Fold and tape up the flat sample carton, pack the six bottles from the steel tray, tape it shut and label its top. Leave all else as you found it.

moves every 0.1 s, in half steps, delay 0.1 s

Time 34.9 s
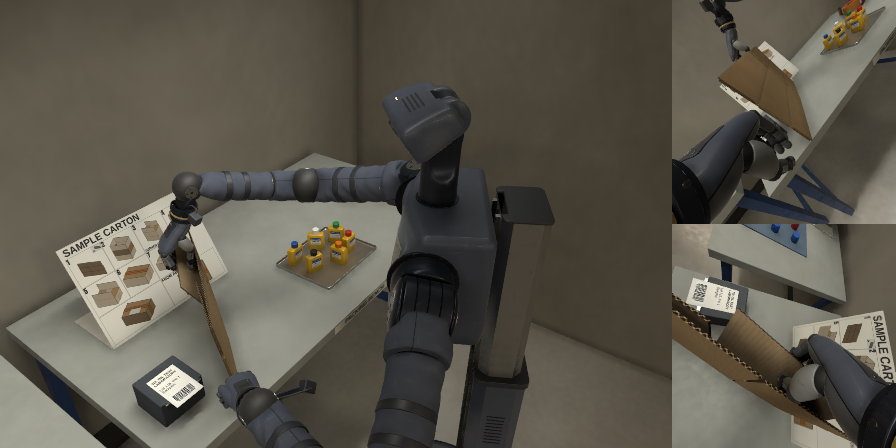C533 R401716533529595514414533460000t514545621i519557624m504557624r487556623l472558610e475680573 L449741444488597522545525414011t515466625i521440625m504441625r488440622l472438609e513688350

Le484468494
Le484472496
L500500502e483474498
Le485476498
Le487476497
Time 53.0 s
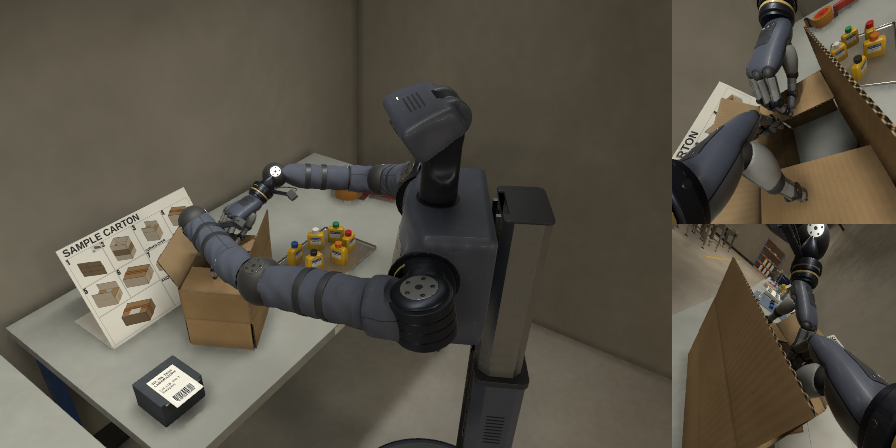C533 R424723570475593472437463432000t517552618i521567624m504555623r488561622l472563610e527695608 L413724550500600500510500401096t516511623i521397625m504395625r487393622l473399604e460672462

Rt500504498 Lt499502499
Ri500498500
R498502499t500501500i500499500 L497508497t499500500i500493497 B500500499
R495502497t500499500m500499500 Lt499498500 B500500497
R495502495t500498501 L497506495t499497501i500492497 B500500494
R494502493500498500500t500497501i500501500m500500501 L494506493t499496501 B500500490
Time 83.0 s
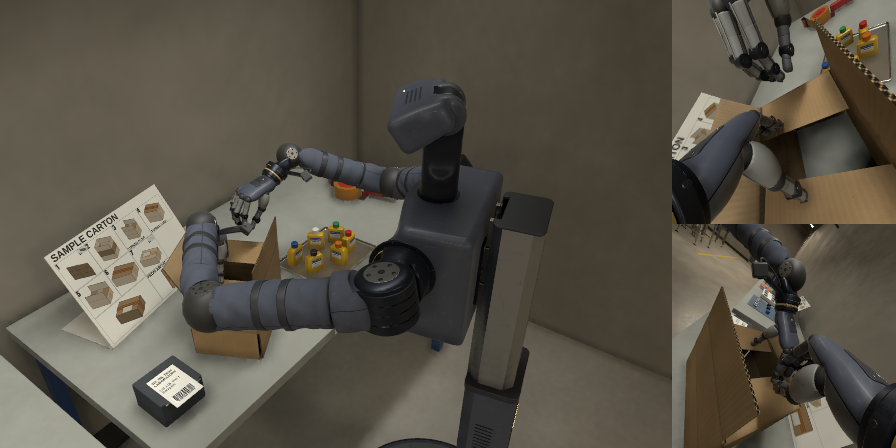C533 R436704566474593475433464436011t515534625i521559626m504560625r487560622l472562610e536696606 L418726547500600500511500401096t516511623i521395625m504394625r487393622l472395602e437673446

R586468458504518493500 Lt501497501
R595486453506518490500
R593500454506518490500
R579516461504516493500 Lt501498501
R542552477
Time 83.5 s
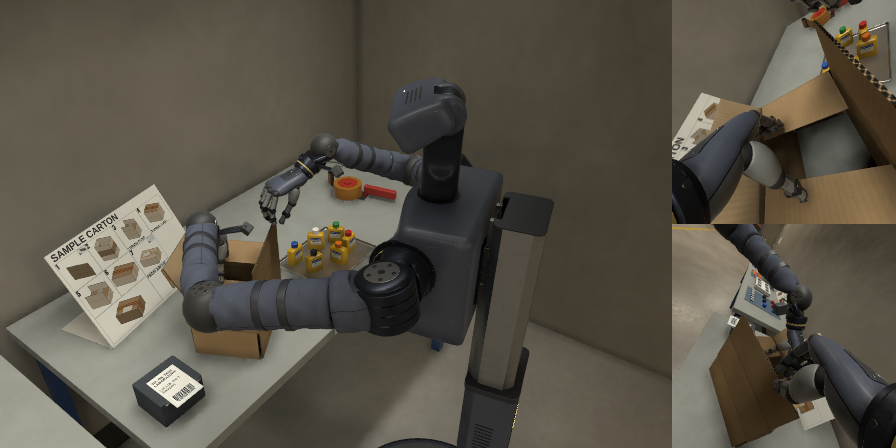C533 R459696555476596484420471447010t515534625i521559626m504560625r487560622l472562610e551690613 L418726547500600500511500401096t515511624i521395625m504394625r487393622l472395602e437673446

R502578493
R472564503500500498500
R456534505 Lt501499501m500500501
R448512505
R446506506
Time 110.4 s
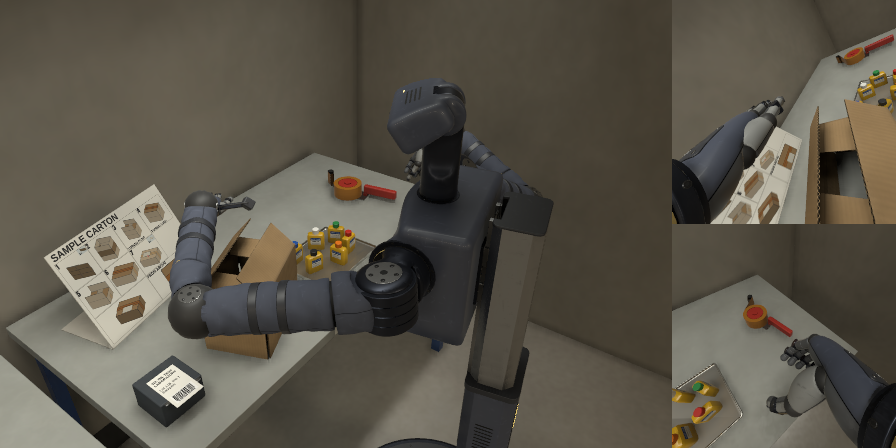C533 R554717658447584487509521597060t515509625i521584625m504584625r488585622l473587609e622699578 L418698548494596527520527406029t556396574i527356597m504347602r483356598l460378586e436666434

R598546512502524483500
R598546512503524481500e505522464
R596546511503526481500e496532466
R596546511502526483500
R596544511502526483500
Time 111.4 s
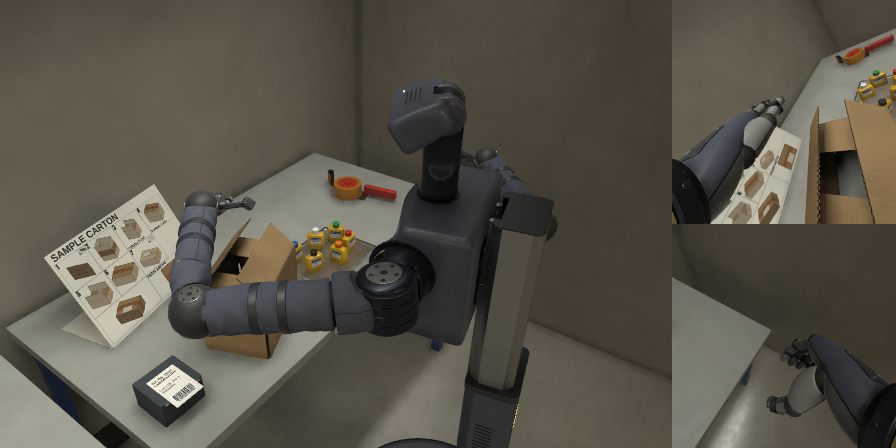C533 R607742665475596510557506582060t515509625i521584625m504584625r488585622l473587609e627706562 L418698548494596527520527406029t556396574i527356597m504347602r483356598l460378586e436666434

R564530509503518487500e498502499
R525512502
R502500501
hold
R498498500
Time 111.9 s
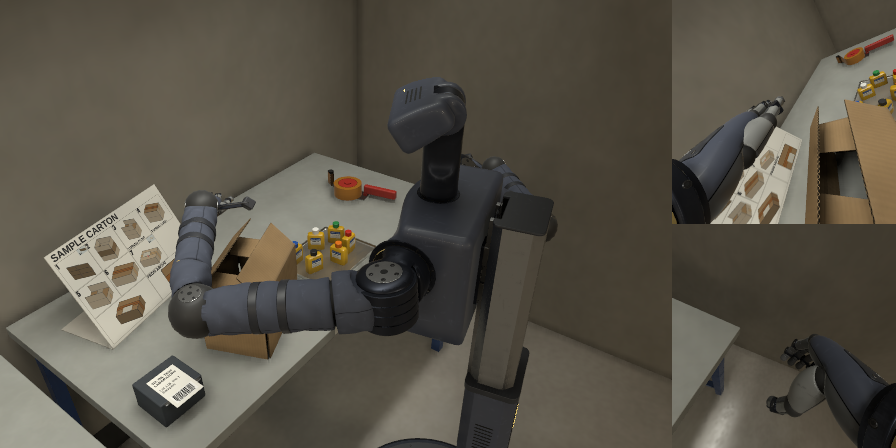C533 R621749667485598514567499575060t515509625i521584625m504584625r488585622l473587609e626706562 L418698548494596527520527406029t556396574i527356597m504347602r483356598l460378586e436665434

B500500495
B500500485
B500500471
R504500499 L503500503 B500500458
B500500447
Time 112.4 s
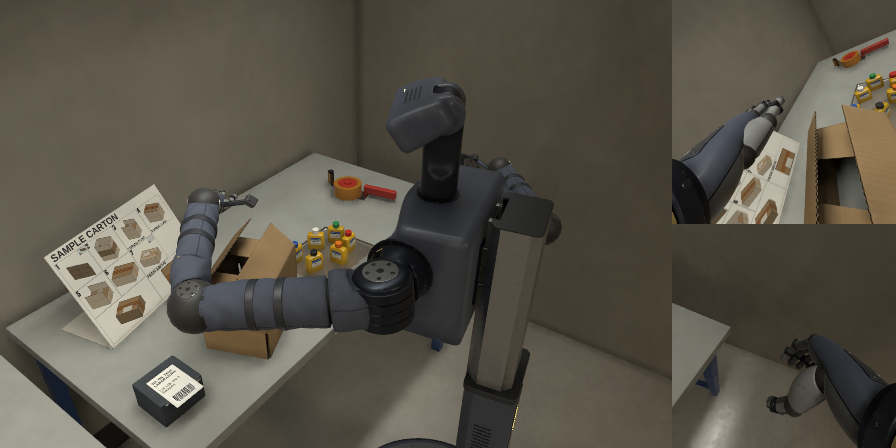C533 R629749664486598514570499572060t515509625i521584625m504584625r488585622l473587609e630706559 L421698554496596527516528405029t556396574i527356597m504347602r483356598l460378586e434665439

R504502499 B500500437
L502498501500502500500 B500500430
R501500498 B500500426
B500500424
B500500423
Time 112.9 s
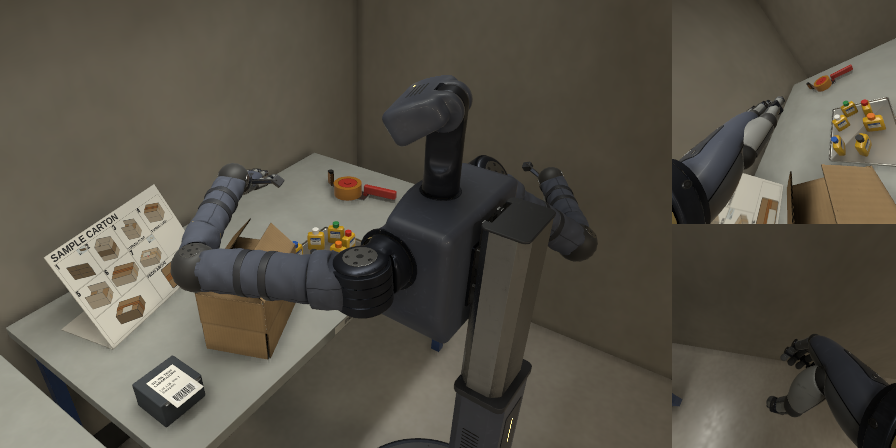C533 R670749642490598517584499554060t515509625i521584625m504584625r488585622l473587609e647706539 L443698584502596527493527404029t556396574i527356597m504347602r483356598l460378586e428665469

L500500500 B500500424
B500500428
B500500435
L498500499 B500500445
B500500455
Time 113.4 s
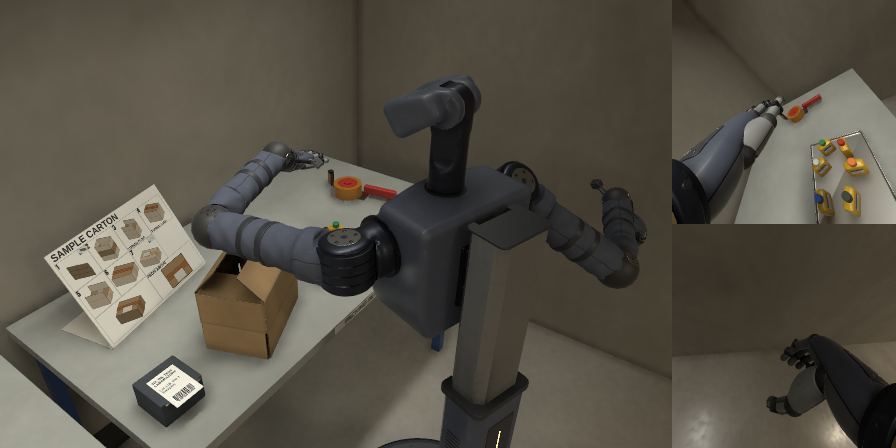C533 R710749605495598519596499529060t515509625i521584625m504584625r488585622l473587609e659706513 L475698611510596526467527410029t556396574i527356597m504347602r483356598l460378586e430666504

R499498502 B500500467
L498500499 B500500479
R497498503 L496500499 B501500492
L495500497500498500500 B508500499
B521500501
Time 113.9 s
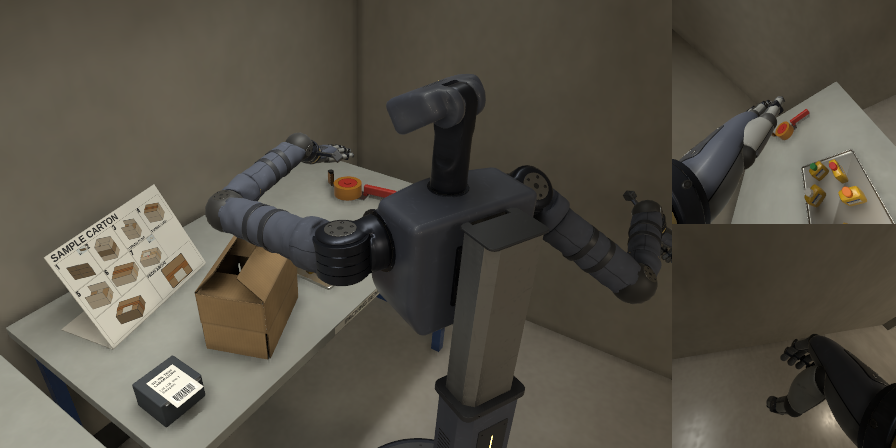C533 R723749588497598520598499518060t515509625i521584625m504584625r488585622l473587609e663706502 L490698619512596525458527414029t556396574i527356597m504347602r483356598l460378586e433666518

R497500505 B535500501
R496502509 B547500501
B556500501
B561500501
B561500501
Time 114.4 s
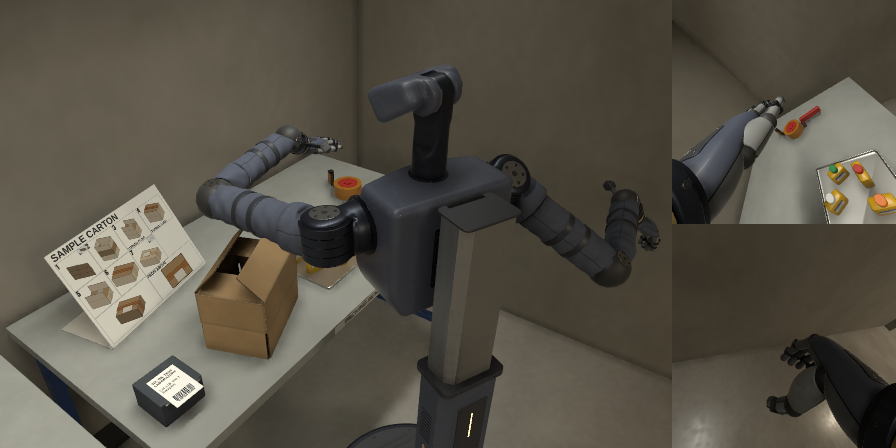C533 R713749606497598520598499518060t515509625i521584625m504584625r488585622l473587609e653706519 L480698636512596525459527413029t556396574i527356597m504347602r483356598l460378586e424665534

B558500501
B552500500
B543500500
B530500500
B516500500
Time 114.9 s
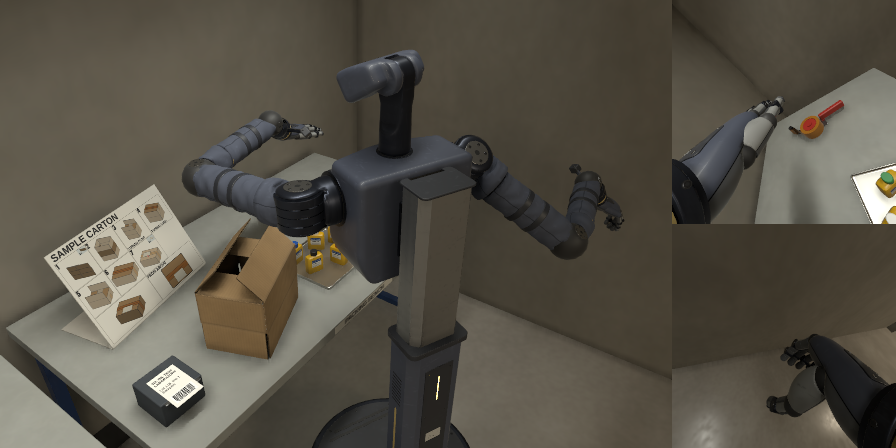C533 R699749632497598519598499519060t515509625i521584625m504584625r488585622l473587609e639706545 L465698662512596524459527413029t556396574i527356597m504347602r483356598l460378586e410665559

B504500503
B499500510
B499500520
R497498503 L496500501 B500500530
B500500539
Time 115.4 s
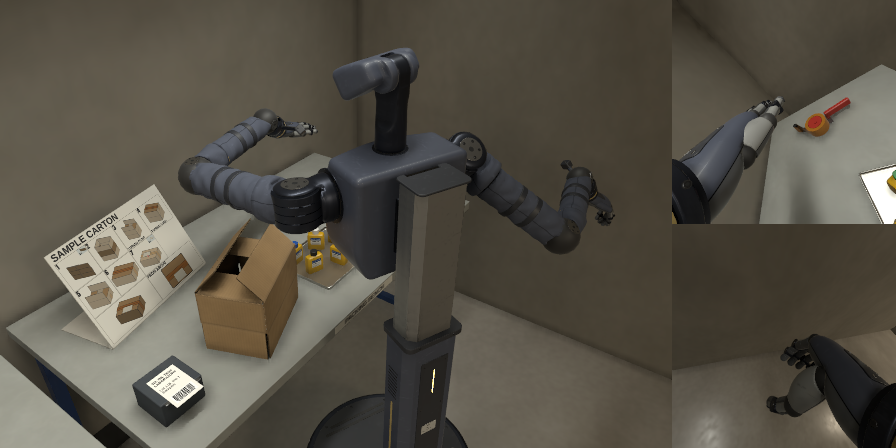C533 R694749639496598520598499521060t515509625i521584625m504584625r488585622l473587609e636706551 L460697662511596525461527412029t556396574i527356597m504347602r483356598l460378586e407665559

B500500548
R500500498 L499498496 B500500556
R500500498 B500500563
R498500500 B500500569
L498502500 B500500574
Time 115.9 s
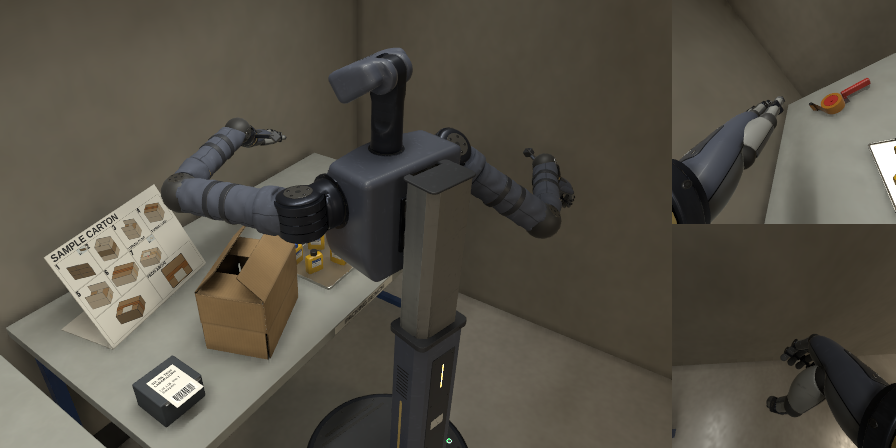C533 R670749668493598519592499539060t515509625i521584625m504584625r488585622l473587609e630706571 L435697646506596527478527406029t556396574i527356597m504347602r483356598l460378586e402665535

B500500578
B500500581
R500498500 L499498496 B500500582
B500500582
B500500581
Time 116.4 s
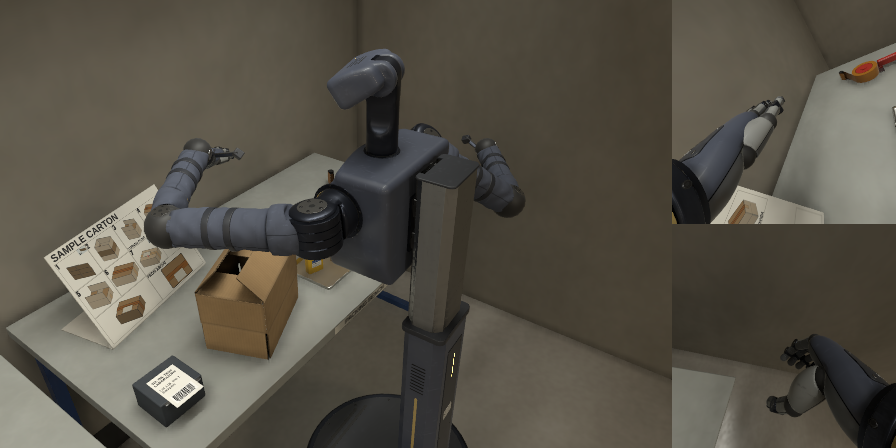C533 R622749702488598516577499564060t515509625i521584625m504584625r488585622l473587609e612706597 L404698614499596527506527404029t556396574i527356597m504347602r483356598l460378586e405665498

B500500580
B500500576
R501500498 B500500571
L500500502 B500500565
B500500558
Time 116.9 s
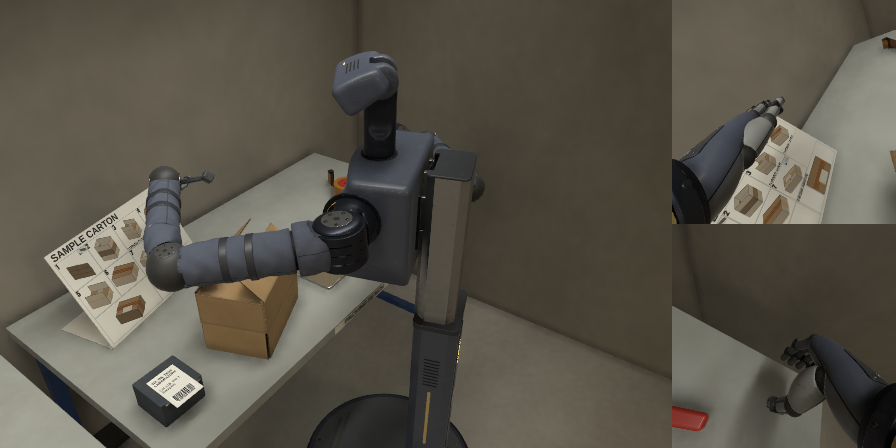C533 R568749720484598512556499583060t515509625i521584625m504584625r488585622l473587609e588706617 L384698574491596526533527410029t556396574i527356597m504347602r483356598l460378586e418666463

B500500550
R502500500 B500500542
L502500501 B500500533
R504500501 B500500524
B500500514
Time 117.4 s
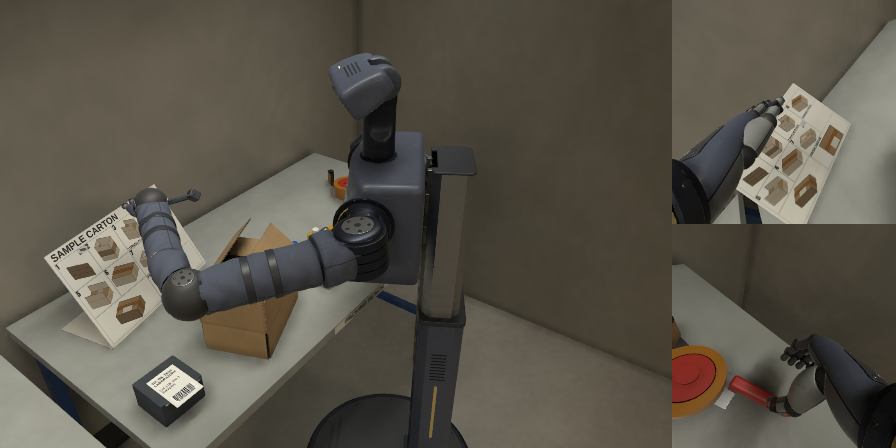C533 R533749724482598509540499592060t515509625i521584625m504584625r488585622l473587609e571706626 L378698547486596524549527417029t556396574i527356597m504347602r483356598l460378586e431666444

R504500501 L501498504
hold
hold
hold
hold
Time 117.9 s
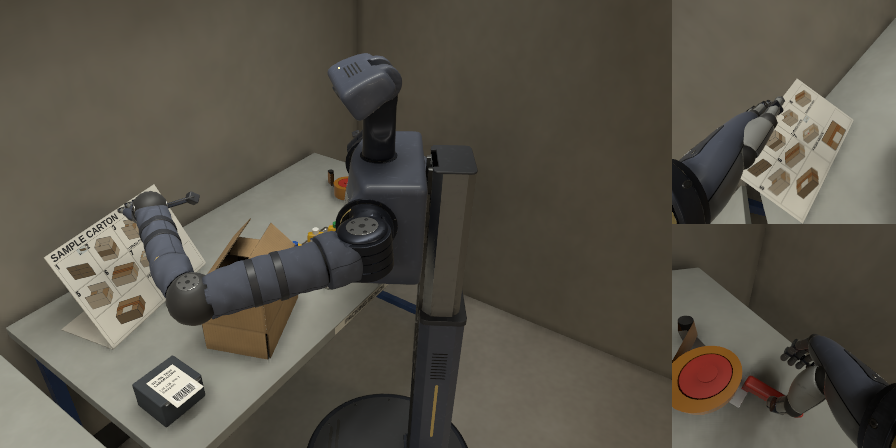C533 R529749724482598508538499593060t515509625i521584625m504584625r488585622l473587609e569706627 L377697544486596523551527418029t556396574i527356597m504347602r483356598l460378586e433665442

R463504501500494500500 L497502472500494500500
R430510501499490502500 L494502450500490500500
R445506502 L494502460
L497500486500498500500
L500500500
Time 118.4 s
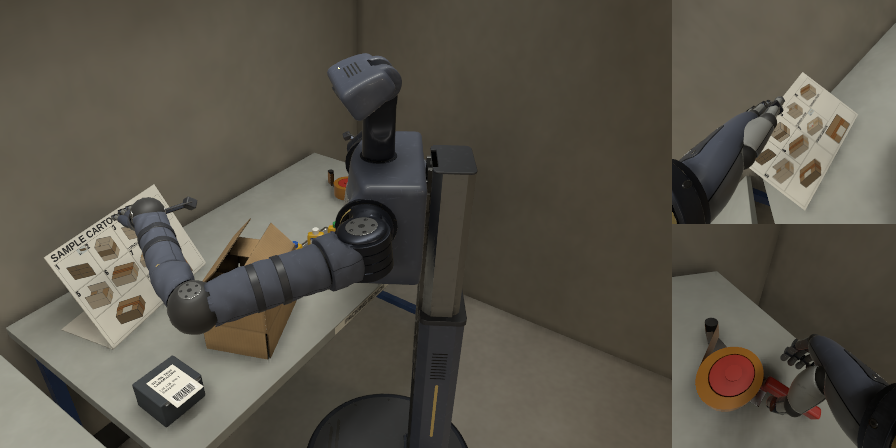C533 R519750724481598507534500594060t515509625i521584625m504584625r488585622l473587609e565707630 L376698537485596523554527421029t556396574i527356597m504347602r483355598l460378586e435666437

hold
R500500500
hold
R498498499
R496498499 L499500496
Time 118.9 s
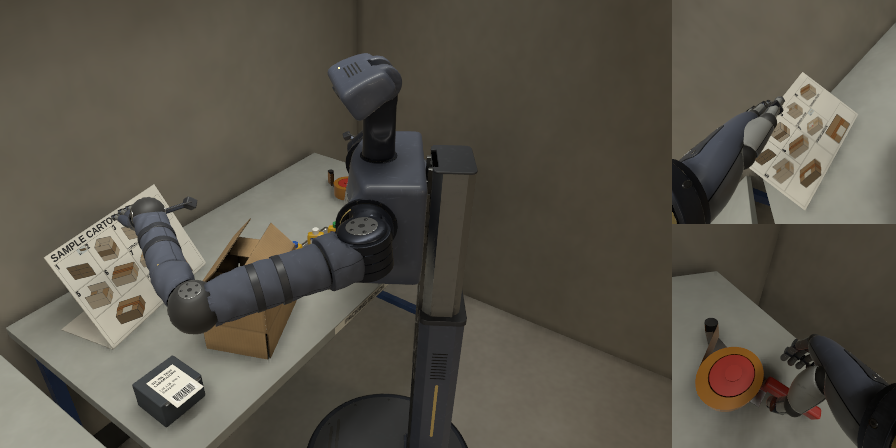C533 R519750724481598507534500594060t515509625i521584625m504584625r488585622l473587609e565707630 L376698537485596523554527421029t556396574i527356597m504347602r483355598l460378586e435666437

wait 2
L500500500
hold
R506520500
R516554500500504500500
R518576499
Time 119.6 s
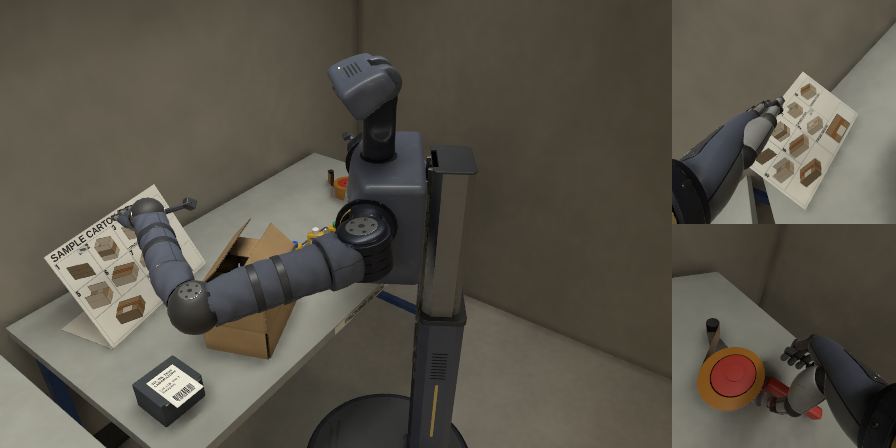C533 R519751724480598507534500594060t515509625i521584625m504584625r488585622l473587609e565708629 L376698537485596523554527421029t556396574i527356597m504347602r483355598l460378586e435666437

R510574499e489518490
R502552500
R500522500
R500504500
hold
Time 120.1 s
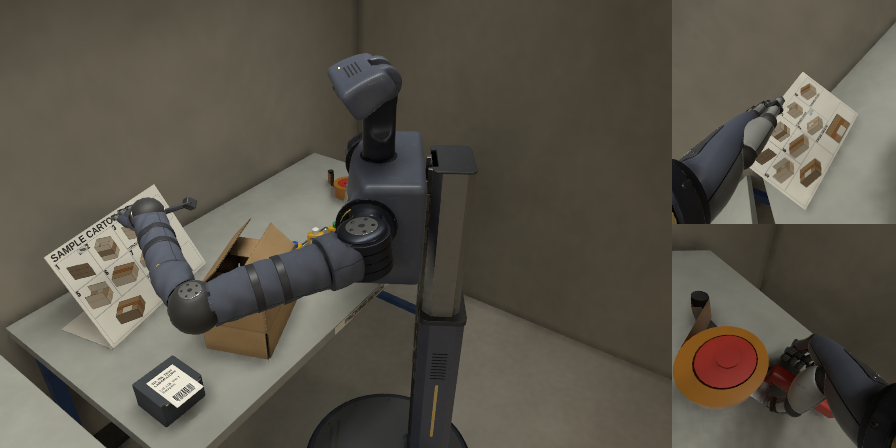C533 R521766724481598507535500594060t515509625i521584625m504584625r488585622l473587609e562712627 L376698537485596523554527421029t556396574i527356597m504347602r483355598l460378586e435666437

Rt500506500i500495500m500495500r500495500l500496500
hold
Ri500495500m500495500r500495500l499496500
Rt500504500i500495500m500495500r500495500l499496500
Rt500504500i500495500m500495500r500495500l500496500
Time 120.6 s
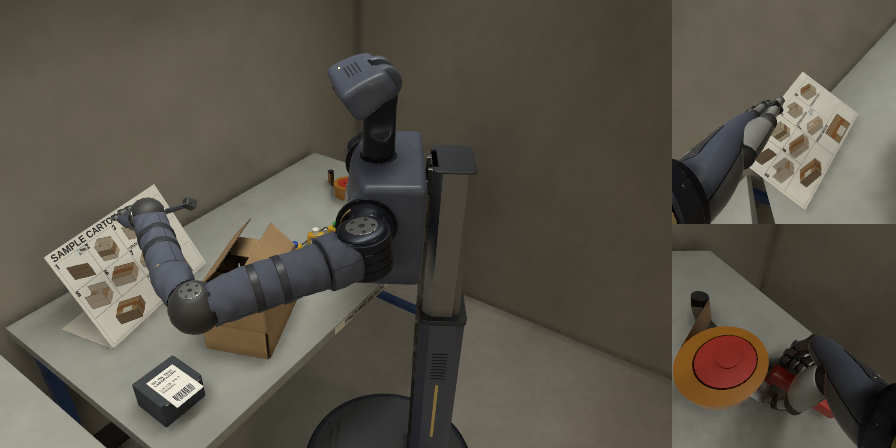C533 R521766724481598507535500594049t515515625i521579626m504579625r488580622l473582609e562712627 L376698537485596523554527421029t556396574i527356597m504347602r483355598l460378586e435666437

Rt500504500i500495500m500495500r500495500l500496500
Rt500504500i500495500m500495500r500495500l500496500
Rt500504500i500495500m500495500r500495500l500496500
Rt500504500i500494500m500495500r500495500l500496500
Rt500505500i500494500m500495500r500495500l500496500
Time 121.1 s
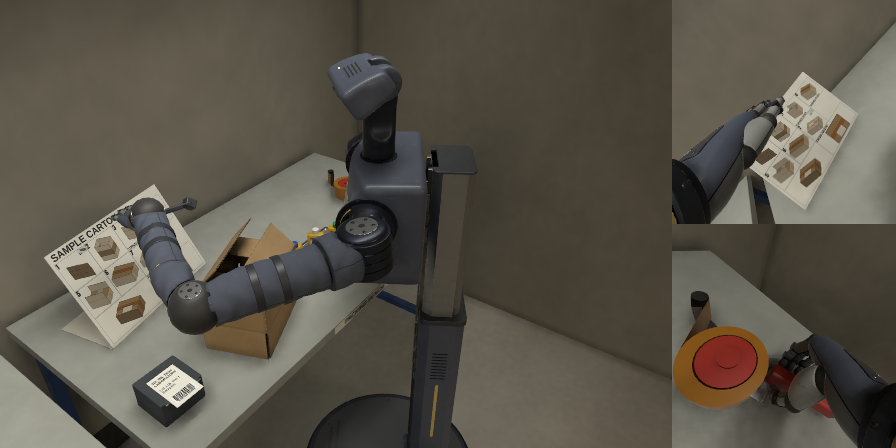C533 R521766724481598507535500594036t515520625i521571626m504571625r488572622l473576609e562712627 L376698537485596523554527421029t556396574i527356597m504347602r483355598l460378586e435666437

Rt500505500i500494500m500495500r500495500l500496500
Rt500505500i500494500m500495500r500495500l500495500
Rt500505500i500494500m500495500r500495500l500495500
Rt500505500i500499500m500495500r500495500l500495500
Rt500505500m500495500r500495500l500495500
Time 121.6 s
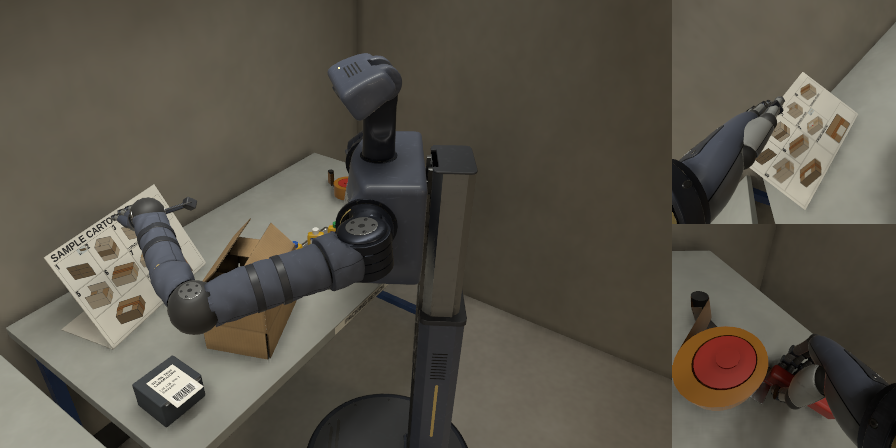C533 R521766724481598507535500594021t515527625i521563626m504563625r488564622l473569609e562712627 L376698537485596523554527421029t556396574i527356597m504347602r483355598l460378586e435666437

Rt500500499m500495500r500495500l500495500
Rt500507498i500494498m500498499r500494500l500492500
Rt502522493i500486496m500495497r500496500l500493500
Rt504536485i499480493m501492496r500496498
Rt504539481i499480492m501491495r501494498
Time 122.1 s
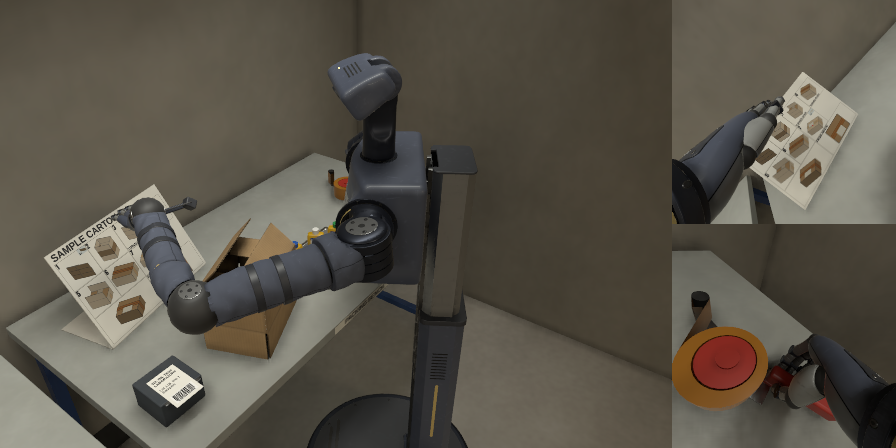C533 R521766724481598507535500594017t515529624i521561625m504560625r487558622l473559609e562712627 L376698537485596523554527421029t556396574i527356597m504347602r483355598l460378586e435666437

Rt504539482i499479492m501490496
Rt504538482r501494498l500499500
Ri498479491
Rr500493497
hold
hold
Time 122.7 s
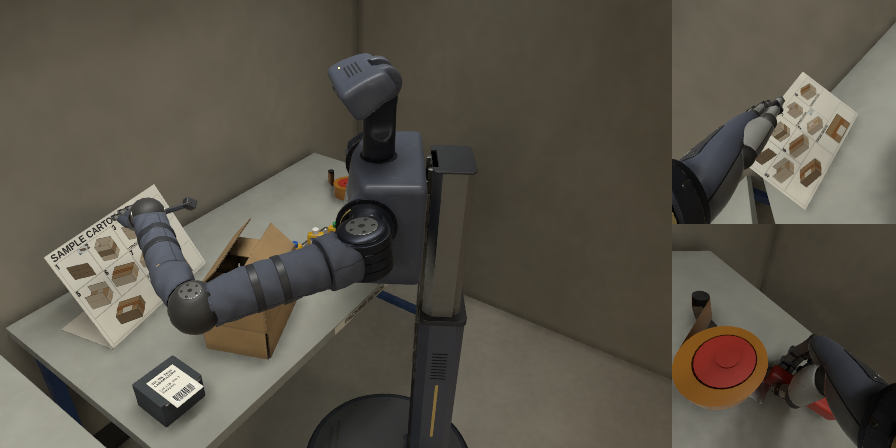C533 R521766724481598507535500594016t516530624i521561625m505560625r487558622l473557609e562712627 L376698537485596523554527421029t556396574i527356597m504347602r483355598l460378586e435666437

hold
R493474504495502487500
R484446510487502472500
R475430515483500467500
R470432514483500465500
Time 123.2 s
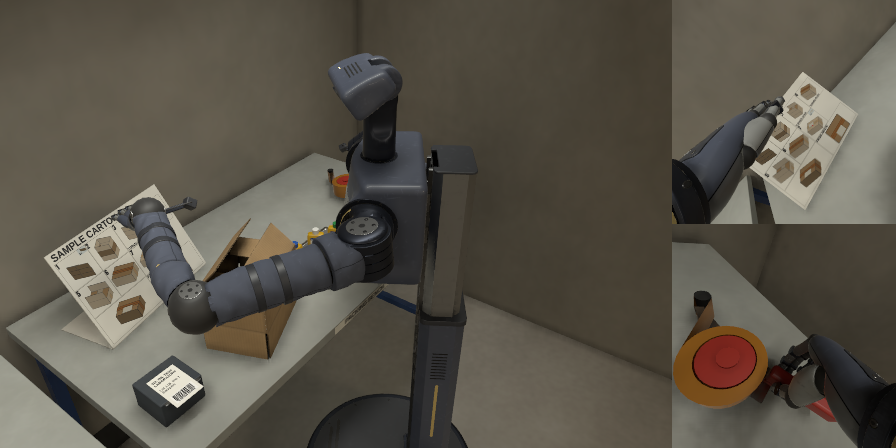C533 R520760725493600502536501593016t516530624i521561625m505560625r487558622l473557609e561709632 L376698537484596523554527421029t556396574i527356597m504347602r483355598l460378586e435666437

R467434517483500465500
R463436518480500464500
R459438519480500464500e430432573
R458440521481500466500
R456444521483500467500
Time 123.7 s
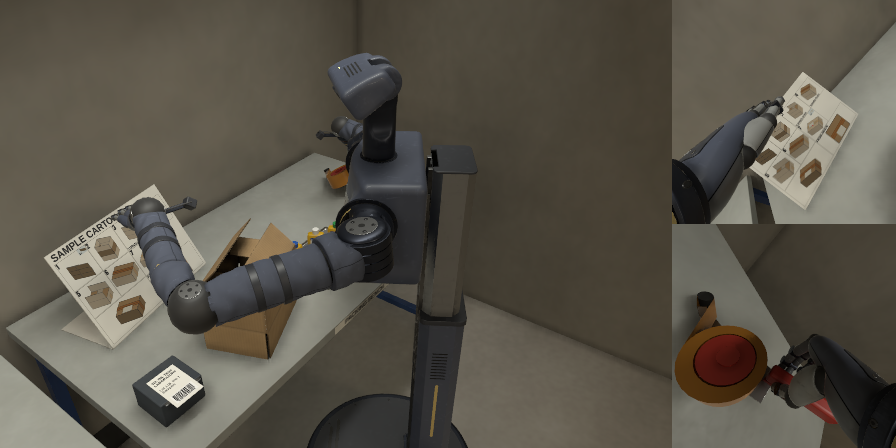C533 R512744729526596485536504593016t517530624i521561625m505560625r487557621l473557609e547694651 L376698537484596523554527421029t556396574i527356597m504347602r483355598l460378586e435666437

R453450520484500469500
R463454518487500474500
R476458512492500484500
R484464508495500489500t500538482i499478491r501497499
R483466506496500491500
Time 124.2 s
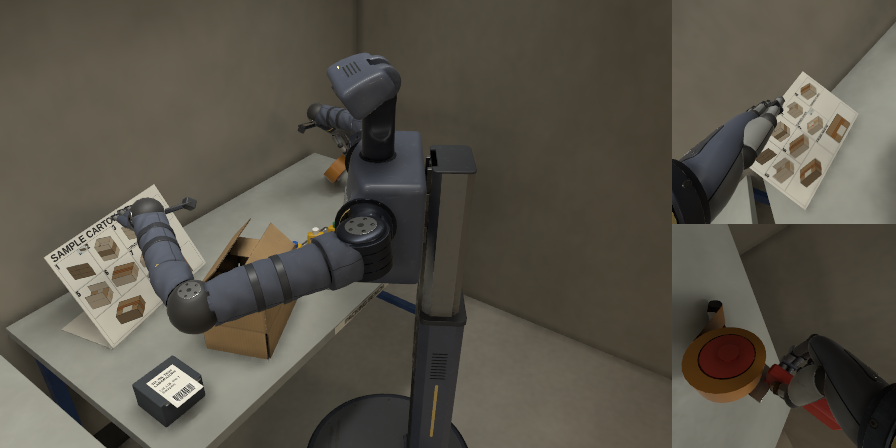C533 R503732733547585474538507592015t519530624i520562625m505559624r487555620l473557609e526678662 L376698537485596522554527421029t556396574i527356597m504347602r483355598l460378586e435666437

R482462509496500491500
R479452507496500491500t498537482i502476490r500499500
R477440506496500491500
R472438503496498491500
R465448499498488492500t497536483i505475490 L500500502500498500500
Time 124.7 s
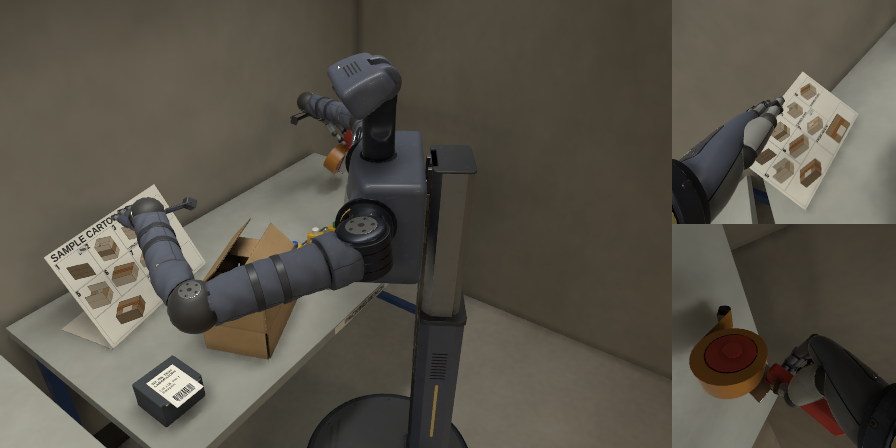C533 R499720735555578471539507592014t519531624i515562625m504559625r488555621l473557609e514674663 L376698537485596522554527421029t556396574i527356597m504347602r483355598l460378586e435666437

R455460493502476493500 L500502506502496501500
R452474489505466495500 L501504510502496501500
R451482488505462497500t496536482 L501504512502496501500
R449486486505462497500 L501504514500496502500
R446490483503462497500 L501504514500496502500
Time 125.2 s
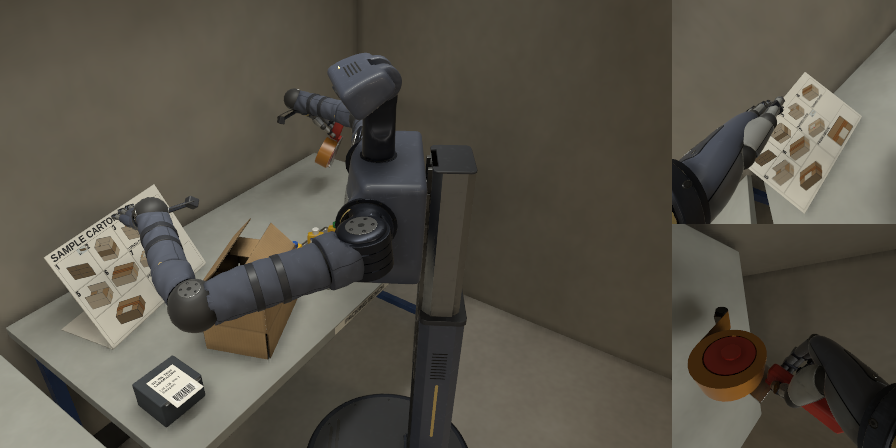C533 R487712734565575489514503599015t518531624i516562625m504559625r488555621l473557609e514671664 L376699540483596523557529423029t556396574i527356597m504347602r483355598l460378586e434666438

R444494481503462497500 L499504513502496501500
R446492483505462495500t496536482i504475489r500497499 L499504513502496501500
R446490483505462497500 L500504515500496502500
R446490481505462497500 L501504514500496502500
R446490481505462495500t496537483i500477491r501495498 L501502512502494501500
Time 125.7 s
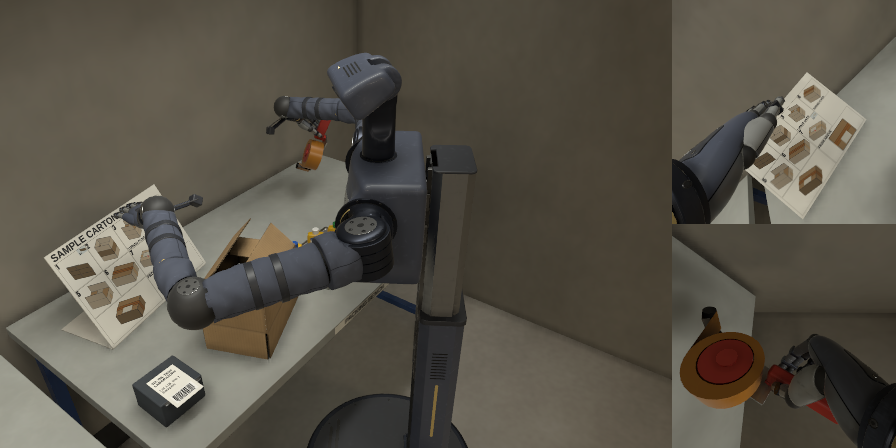C533 R473711731568571516478498598016t516530624i520561625m505560625r487558622l473557609e518666665 L376700544481595523559530425029t556396574i527356597m504347602r483355598l460378586e433668441

R448488480505462495500i500479492 L499502513502494501500
R448488480506464492500 L499504513502496501500
R449490478508464490500 L501504512500496502500
R449490478508464490500t498538482i497482492l500499499 L499504513500496502500
R451486479508464490500i496484493m499492496 L500504515502496501500
